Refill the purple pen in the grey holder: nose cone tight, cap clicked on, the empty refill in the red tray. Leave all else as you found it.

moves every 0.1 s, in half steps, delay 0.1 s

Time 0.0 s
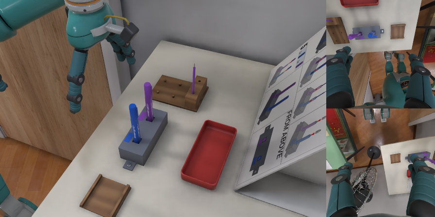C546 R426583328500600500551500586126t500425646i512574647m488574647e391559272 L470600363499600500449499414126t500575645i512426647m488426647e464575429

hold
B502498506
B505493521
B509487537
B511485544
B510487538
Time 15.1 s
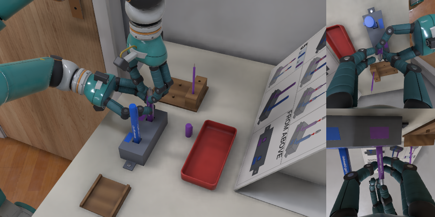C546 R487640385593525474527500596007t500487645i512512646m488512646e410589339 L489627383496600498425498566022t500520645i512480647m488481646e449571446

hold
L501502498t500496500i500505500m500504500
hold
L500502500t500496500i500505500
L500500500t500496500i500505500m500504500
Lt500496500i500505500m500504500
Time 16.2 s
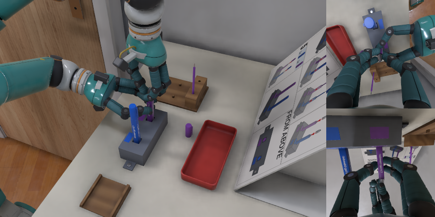C546 R487640385593525474527500596007t500487645i512512646m488512646e410589339 L488627383496600498425498566004t500510645i512492647m488487647e449571446

Lt500493497i500506497m500509497
Lt500486493i500510495m500514495
Lt500488494i500507496m500511496
L502502501500498500500t500489495i500506498m500512496
L504500500500488500500t500492496i500502499m500510496
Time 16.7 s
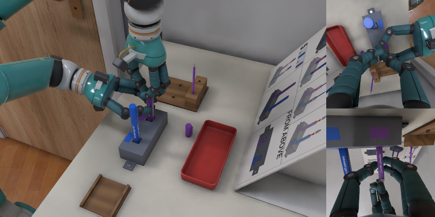C546 R487640385593525474527500596007t500487645i512512646m488512646e410589339 L488627383496600498424498565000t500508644i512499644m488488647e449571447

L504500500502476501500
L504500500502466501500
L504502500501458503500
L504502500499454502500t500491496i500503499m500511496
L504502500502454501500t500492496i500502499
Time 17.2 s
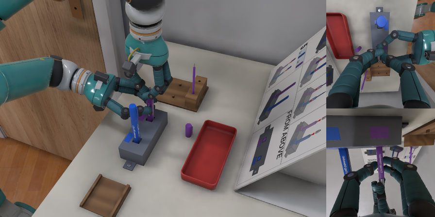C546 R487640385593525474527500596007t500487645i512512646m488512646e410589339 L489627382495600498407497538000t500508645i512499644m488488647e450571446

L504500500502454501500
L505500498502454501500t500491496e499492497
L504502500502462501500
L503502499500472500500
L503502499500482500500t500490495i500503498m500512495
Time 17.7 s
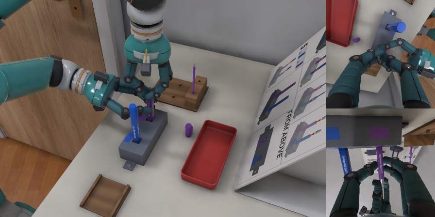C546 R487640385593525474527500596007t500487645i512512646m488512646e410589339 L489627382496600498400496501000t500508645i512499644m488488647e449570446

L502500501t500490495i500504498
Lm500513495
Lt500492497i500502500m500511496
L502500501499496502500t500493497i500501500
L504500502501472503500
L504502502502444501500t500495498i500500499m500509497
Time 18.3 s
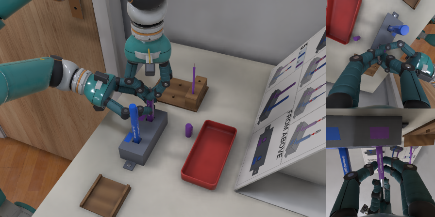C546 R487640385593525474527500596007t500487645i512512646m488512646e410589339 L489627382495600497401495489000t500508645i512499644m488488647e450570446

L505502503504416502500e496492498
L505502503503398503500t500494497i500501499m500511496
L507502503504390502500t500493497
L507502503504388502500e496490500
L506502505503386503500i500502499m500512495e496490500
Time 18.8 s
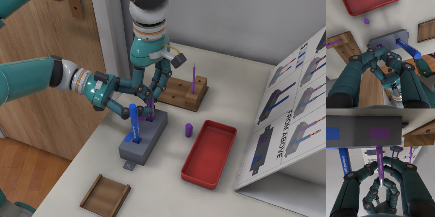C546 R487640385593525474527500596007t500487645i512512646m488512646e410589339 L491627383497600497449496414000t500508645i512498644m488488647e449568445

L505500504503388503500t500491496i500503499m500512495e495492502
L504500506504386502500
Ri500491497m500487494 L502500505504388502500
L501502507503388503500t500490496i500504499m500513495e494492504
L499502506503388503500t500490495i500504498m500514494
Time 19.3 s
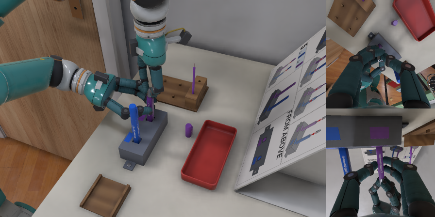C546 R487640385593525474527500596007t500487645i512512646m488511646e410589339 L491627384497600497540498408000t500508645i512499644m488488647e448567446

L497500505504388502500
L496500505504388502500e493490501
L497500503503388503500
L495500502503386503500
L496500500505388504500
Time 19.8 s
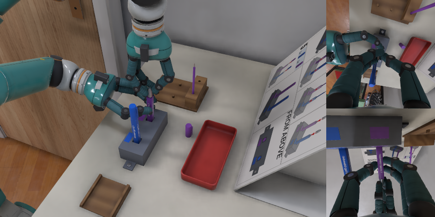C546 R487640385593525474527500596007t500487645i512512646m488511646e410589339 L490627385498600498600502501000t500508645i512500644m488489647e446565447

L494500499505388504500
L495500497504388502500
L495500496504388502500
L497500497503388503500
L498500495503390503500e503504499
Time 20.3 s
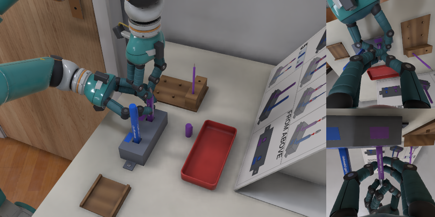C546 R487640385593525474527500596007t500487645i512512646m488511646e410589339 L488626385497600499549502587000t500509645i512500644m488489647e446564446

L498500495504406502500
L500502496502428501500
L502502496502460501500
L501500498499486502500
hold
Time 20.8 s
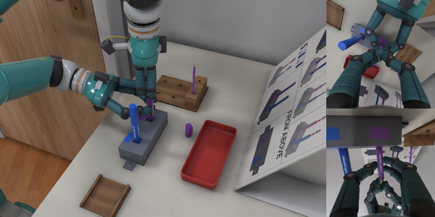C546 R487640385593525474527500596007t500487645i512512646m488511646e410589339 L488626384496600499496501600000t500509645i512500644m488489647e446564446

hold
Lt500492497i500502499m500510496
Lt500497499i500501500m500503499
Lt500501500i500499500m500499500
Lt500502500i500498500m500498500
Lt500503500i500496500m500497500
L502502501t500504499i500495500m500496499
Lt500507500i500488502m500494500
Li500488502m500497500
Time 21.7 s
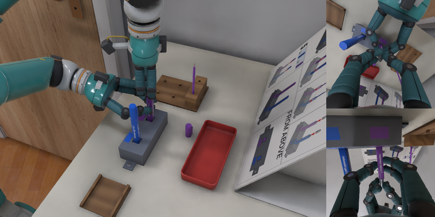C546 R487640385593525474527500596007t500487645i512512646m488511646e410589339 L488626384496600499497501600005t500513645i512496644m488485647e446564446

Li500490502
Lt500501500i500494501
L502502501500504500500
L504502502500528500500i500498501
L504502502498554499500
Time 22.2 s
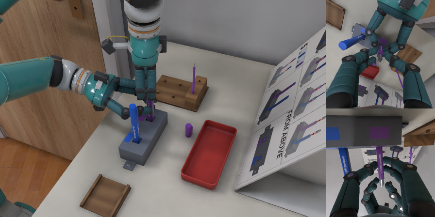C546 R487640385593525474527500596007t500487645i512512646m488511646e410589339 L488627384496600499500501600017t500518645i512484646m488483647e446565446

L505502503496580498500
R509500500 L505500503497600497500e501504503
L507502503497608497500
L506502501496610498500
L506502501496608498500
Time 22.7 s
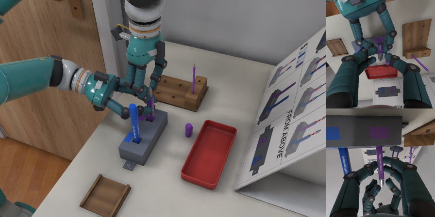C546 R487640385593525474527500596007t500487645i512512646m488511646e410589339 L489627385497600499575503566018t500518645i512483647m488483647e447567447

L505500498496608498500e503504499
L505502498496608498500
Rt500517492i500492497m500488495 L503502497497608497500
L503502497497608497500e502504501
L503500497496610498500
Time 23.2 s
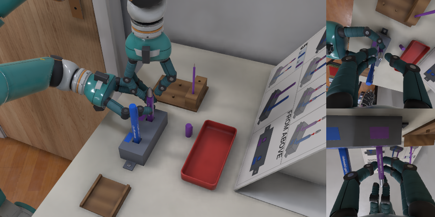C546 R487640385593525474527500596007t500487645i512512646m488511646e410589339 L490627384498600498596502471018t500518645i512483647m488483647e448568447

L501500498496610498500
L500502500496608498500
L498502499496608498500e500500500
L500502500496608498500
L498502499497610497500
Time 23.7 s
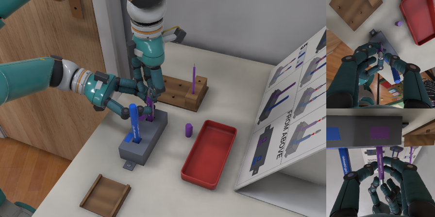C546 R487640385593525474527500596007t500487645i512512646m488511646e410589339 L489627384497600497525498403018t500518645i512483647m488483647e448570447

L499502502497608497500
L499502502496608498500
L501502503496608498500e499502502
L502502505496610498500
L502500505496610498500
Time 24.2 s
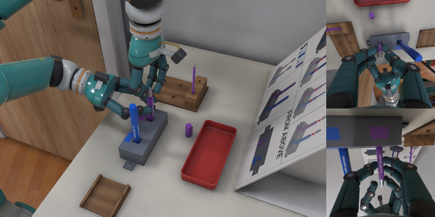C546 R487640385593525474527500596007t500487645i512512646m488512646e410589339 L489627384497600497431496428018t500518645i512483647m488483647e449572448

L504502506496610498500
L505502504497608497500e502504501
L505502503497608497500
L506502501496606498500
L505502503498590499500
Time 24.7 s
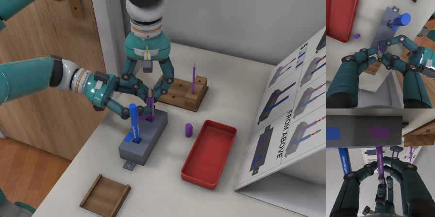C546 R487640385593525474527500596007t500487645i512512646m488512646e410589339 L489627385497600498401497512018t500518645i512483647m488483647e449573448

L506500501498570499500e501500498
L504502500498540499500
hold
L502502501500502500500
hold
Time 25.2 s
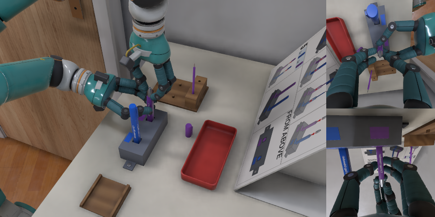C546 R487640385593525474527500596007t500487645i512512646m488512646e410589339 L490627385497600498420499560018t500518645i512483647m488483647e449574448

Lt500496500i500505500m500505500
hold
L503500503t500496500i500505500m500505500
Lt500496500i500506500m500506500
Lt500496500i500501500m500505500
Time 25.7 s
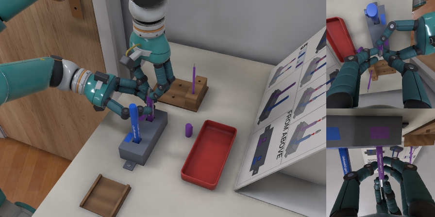C546 R487640385593525474527500596007t500487645i512512646m488512646e410589339 L490627385497600498420499560009t500513645i512487647m488488647e449574448

Lt500496500m500506500
Lt500496500m500506500
Lt500495500
Lt500497499i500506498m500502499
Lt500494496i500510496m500504497
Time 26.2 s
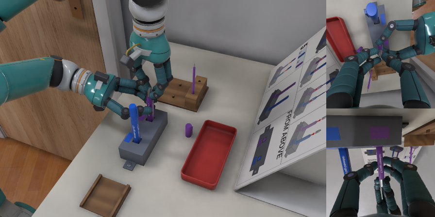C546 R487640385593525474527500596007t500487645i512512646m488512646e410589339 L490627385497600498420499560001t500509646i512487647m488495647e449574448

Lt500490494i500513495m500506496
hold
Lm500505498
Lt500491496
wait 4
L502502501500496500500
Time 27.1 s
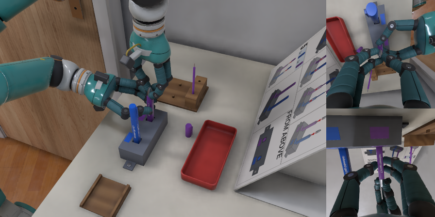C546 R487640385593525474527500596007t500487645i512512646m488512646e410589339 L490627385497600498420499560000t500508644i512488647m488499644e449574448

L500502500502472501500
L500500500502444501500
L497500501502418501500
L496500500501400503500e495490502
L496500498503390503500
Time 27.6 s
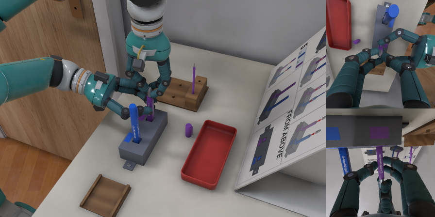C546 R487640385593525474527500596007t500487645i512512646m488512646e410589339 L489627385497600497400497507000t500508644i512489647m488499644e449573449

L496500498503390503500
L497502497504390502500
L498500495504388502500e497490497
L500500496503388503500
L500500496503390503500
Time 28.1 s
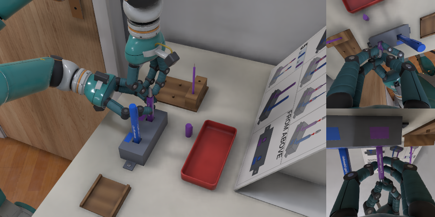C546 R487640385593525474527500596007t500487645i512512646m488512646e410589339 L488627384497600498435497424000t500508644i512489647m488499644e448572449

L503502495503388503500
L503502495504388502500e501490494
L504500495504390502500
L504500495503390503500
L506502496503388503500e501494494
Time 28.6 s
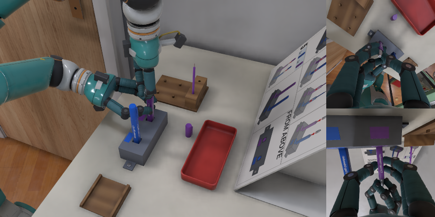C546 R487640385593525474527500596007t500487645i512512646m488512646e410589339 L488627383497600498542499409000t500508644i512489647m488499644e449570447

L507502499503388503500
L507500499504390502500e498490495
L506502501504390502500
L506500501504388502500
L507500503503388503500e498490495
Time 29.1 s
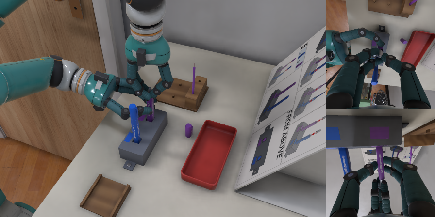C546 R487640385593525474527500596007t500487645i512512646m488512646e410589339 L490627382497600498600503491000t500509645i512489647m488500644e449568445

L507502503503390503500e497490497
L505502504504390502500e496490498
L505502504504388502500
L504502506503388503500
L504500506503390503500
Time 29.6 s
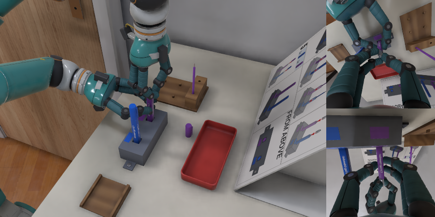C546 R487640385593525474527500596007t500487645i512512646m488512646e410589339 L491627383497600498559503581000t500509645i512489647m488500644e448566445

L502500505504392502500e493490501
L500502504504408502500
L500502504502428501500
L501502503500460500500
hold
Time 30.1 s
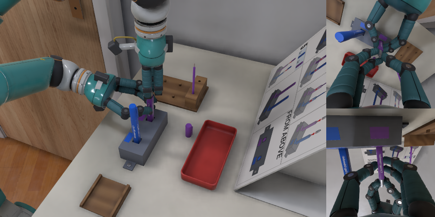C546 R487640385593525474527500596007t500487645i512512646m488512646e410589339 L491627384497600498488502599000t500508645i512489647m488500644e447565445

hold
hold
Lt500495498i500506498m500501499
Lt500499500i500501500m500501500
Lt500502500i500498500m500498500
Lt500503500i500497500m500497500
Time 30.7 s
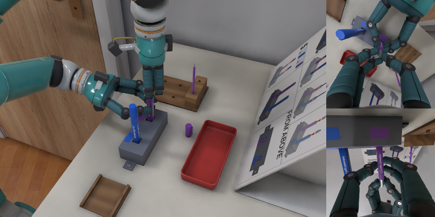C546 R487640385593525474527500596007t500487645i512512646m488512646e410589339 L491627384497600498488502599000t500509645i512488647m488499644e447565445

Lt500504500i500496500m500496500
Lt500507500i500494500m500489501
Li500496500m500488502
Li500499499m500489502
hold
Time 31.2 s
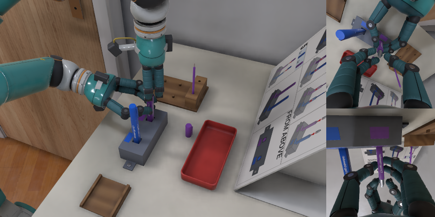C546 R487640385593525474527500596007t500487645i512512646m488512646e410589339 L491627384497600498488502599015t500517645i512482647m488487646e447565445

Lm500496501
L503500499500514500500
L503500499498540499500
L502502496498570499500
L503502495498594499500e504502495
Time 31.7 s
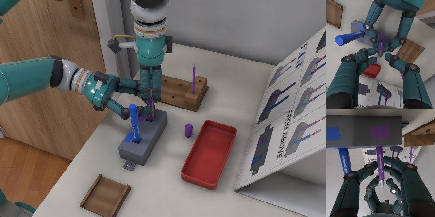C546 R487640385593525474527500596007t500487645i512512646m488512646e410589339 L491627384497600498508502600017t500518645i512483646m488484646e447565445

L503500495496606498500
L501500494496608498500
L498502495497610497500e503504499
L497502497497610497500
L496500498496610498500
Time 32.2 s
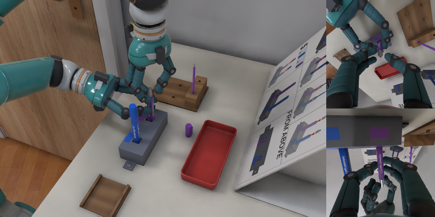C546 R487640385593525474527500596007t500487645i512512646m488512646e410589339 L490627382497600498592503538017t500518645i512483646m488483646e448567445

L496502498496612498500
L496500498496612498500e501504503
L496500500496612498500
L495502502497610497500
L496504505497610497500
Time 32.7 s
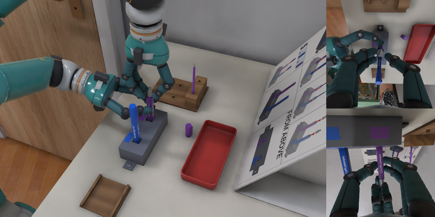C546 R487640385593525474527500596007t500487645i512512646m488512646e410589339 L489627382497600498585502447017t500518645i512483646m488483646e449568446

L497500505496610498500e497504505
L497500505496610498500
L498500504496610498500
L501502507496610498500
L503502508497610497500e498502504
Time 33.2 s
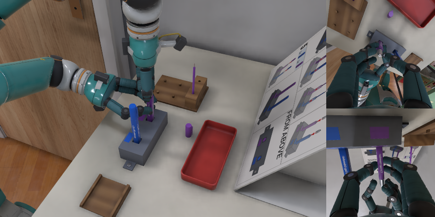C546 R487640385593525474527500596007t500487645i512512646m488512646e410589339 L488627384497600498488497401017t500518645i512483646m488483646e448571448

L504502506497610497500
L504500506496610498500
L504502506498612499500
L506502505497610497500e502504501
L508502502496610498500
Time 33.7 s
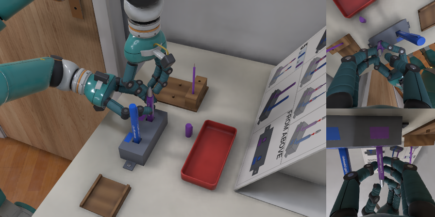C546 R487640385593525474527500596007t500487645i512512646m488512646e410589339 L488627385497600498408497460017t500518645i512483646m488483646e448573449

L508500502496610498500
L506502501498610499500e503504497
L506502501499602497500
L507500499496584498500
L504502500498556499500
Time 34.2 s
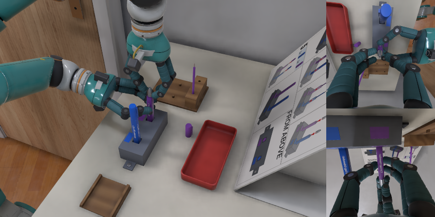C546 R487640385593525474527500596007t500487645i512512646m488512646e410589339 L490627385497600498414498551017t500518645i512483646m488483646e449574448

L502502501500526500500
L502500501500506500500
hold
hold
Lt500496500i500504500m500505500
L503502499
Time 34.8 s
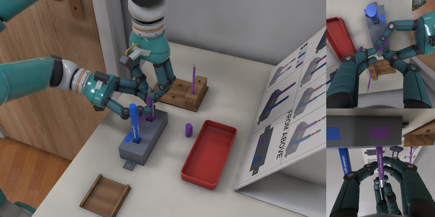C546 R487640385593525474527500596007t500487645i512512646m488512646e410589339 L490627385497600498420499560016t500517645i512484646m488484647e450574448

Li500504500m500505500
Lt500496500i500504500m500505500
Li500504500m500505500
Lt500496500i500504500m500505500
Lt500496501i500499500m500505500
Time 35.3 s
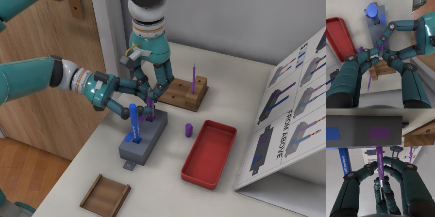C546 R487640385593525474527500596007t500487645i512512646m488512646e410589339 L490627385497600498420499560005t500512645i512488647m488492647e450574448

Lt500499499i500502499m500501499
Lt500496498i500505498m500503498
Lt500496497i500507498
Lt500497498i500505498m500501499
Lt500496499m500501500
Li500505498
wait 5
L502500501500484500500
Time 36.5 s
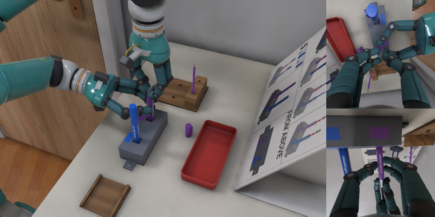C546 R487640385593525474527500596007t500487645i512512646m488512646e410589339 L490627385497600498420499560001t500510645i512489646m488496645e450574448

L501500503502458501500
L499500502502430501500e496490500
L497502501504408502500
L496502500503394503500t500495498i500506499m500501500
L496502498503390503500t500494497i500507498m500502499
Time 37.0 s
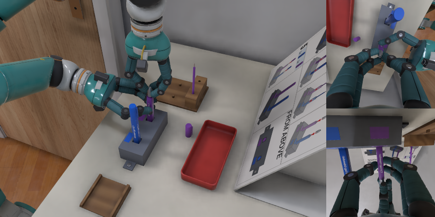C546 R487640385593525474527500596007t500487645i512512646m488512646e410589339 L489627385497600498400497496001t500510645i512488647m488496645e449573448

L497500497504390502500t500493497i500508498m500503499e496490498
L497500497504390502500t500492496i500509496m500503498
L497500497504388502500t500491496i500510496m500503498
L500502496503390503500i500511495m500504498
L500502496503390503500t500491496m500503499e500492496
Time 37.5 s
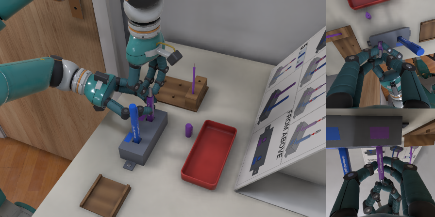C546 R487640385593525474527500596007t500487645i512512646m488512646e410589339 L488627384497600498453497412000t500509645i512489647m488499644e449572448

L502500496504390502500
L503500495504388502500i500511496
L504502495504388502500e499488493
L504500495504390502500
L504500495504390502500
